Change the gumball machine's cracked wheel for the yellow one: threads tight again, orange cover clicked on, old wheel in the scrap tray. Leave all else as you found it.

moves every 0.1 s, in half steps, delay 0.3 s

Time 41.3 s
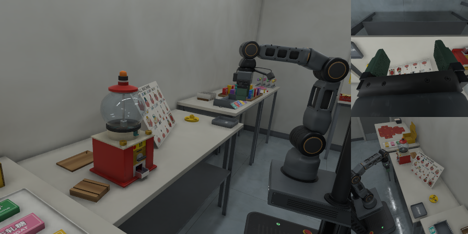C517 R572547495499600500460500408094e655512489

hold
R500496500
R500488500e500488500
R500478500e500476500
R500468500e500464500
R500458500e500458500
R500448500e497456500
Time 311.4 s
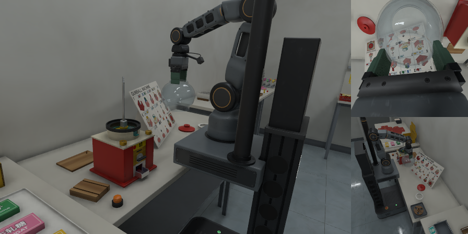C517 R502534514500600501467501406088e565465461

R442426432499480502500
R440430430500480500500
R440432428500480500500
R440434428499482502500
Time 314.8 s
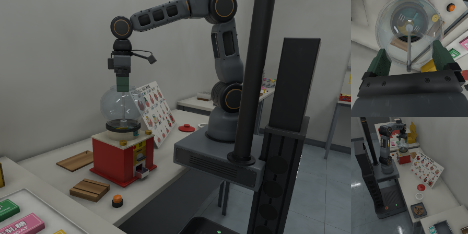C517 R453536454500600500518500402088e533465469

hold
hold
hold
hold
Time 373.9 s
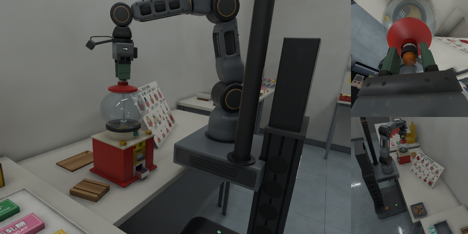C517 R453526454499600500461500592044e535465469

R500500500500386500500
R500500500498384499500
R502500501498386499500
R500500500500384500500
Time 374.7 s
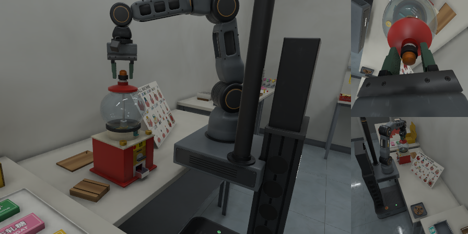C517 R453526454500600500404500470044e535465469

R500500500500386500500
R500500500500384500500
R500498500498386499500
R500498500498386499500
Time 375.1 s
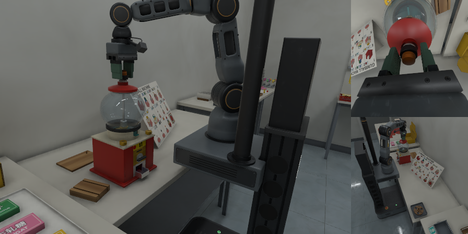C517 R453527453500600500458500409044e535465469

R499500502500384500500
R500500500499386502500
R500500500498386499500
R502500501498386499500
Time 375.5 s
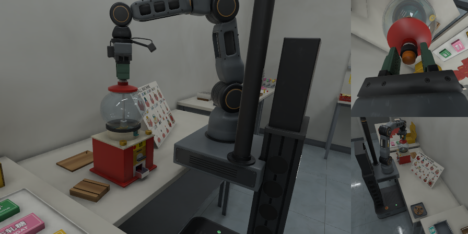C517 R453526453500600500540500408044e535465469

R500500500500384500500
R500500500500386500500
R500500500500386500500
R500500500498386499500
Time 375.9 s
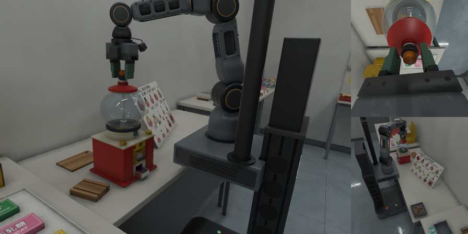C517 R453526454500600500595500468044e535465469

R500500500498384499500
R500500500500384500500
R500500500499384502500
R502500501498386499500
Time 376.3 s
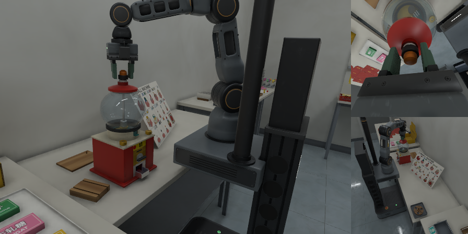C517 R453526454500600500588500548044e535465469

R502500501498410499500
R500500500500456500500
hold
hold
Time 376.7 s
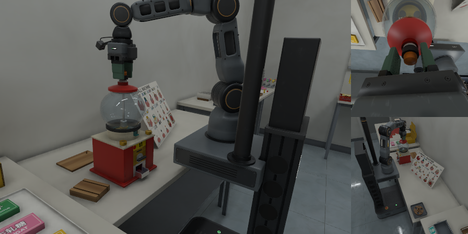C517 R453527454500600500522500598044e535465469

R499500502500500500460
R500500500500500500460
R500500500500500500460
hold
R500498500500500500463
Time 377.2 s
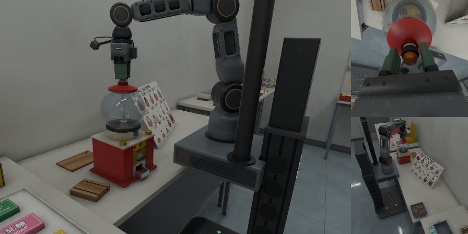C517 R453527454500600500502500600044e535465469

hold
R500498500500526500500
R500498500500570500500
R500498500500602500500
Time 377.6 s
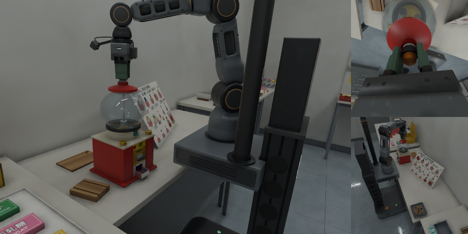C517 R453527454500600500502500600031e535465469

R498498499502614501500
R498498499502616501500
R498498499502616501500
R500498497502614501500
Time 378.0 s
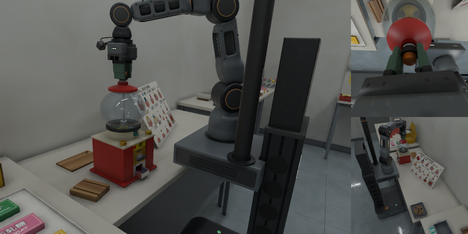C517 R453527454500600500543500590031e535465469

R498498499502616501500
R498498499502616501500
R498498499503616500500
R498498499503614500500
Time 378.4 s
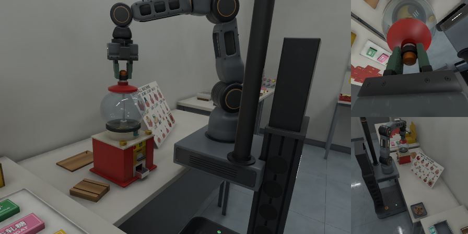C517 R453527454500600500596500528031e535465469

R498498499503614500500
R497498498502614501500
R497498498503614500500
R497498498503616500500
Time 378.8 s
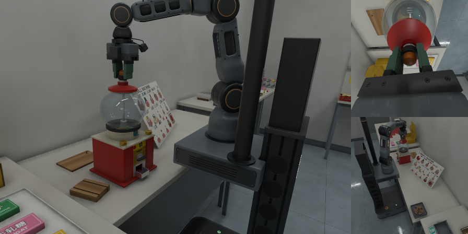C517 R453527454500600500585500447031e535465469

R497498498503616500500
R498498499503616500500
R497498500503614500500
R497498500503614500500
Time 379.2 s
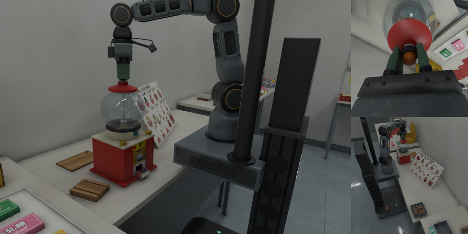C517 R453527454500600499518499402031e535465469

R497498500503614500500
R497498500503614500500
R497498500503616500500
R497498500501616498500
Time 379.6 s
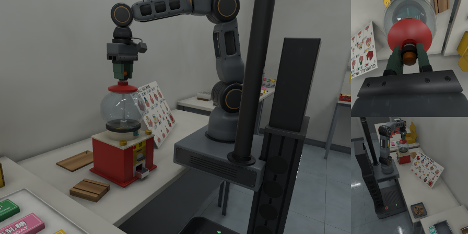C517 R453527454500600499438499421031e535465469

R498498499501614498500
R498498499501614498500
R500498500501614498500
R500498500501616498500
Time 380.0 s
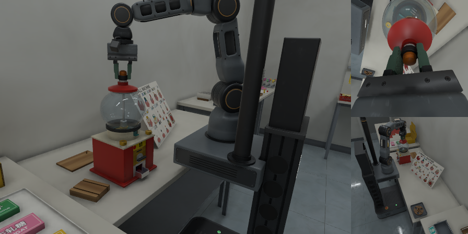C517 R453527454499600499400499493031e535465469

R500496500501614498500
R500496500501590498500
R500496500501546498500
hold
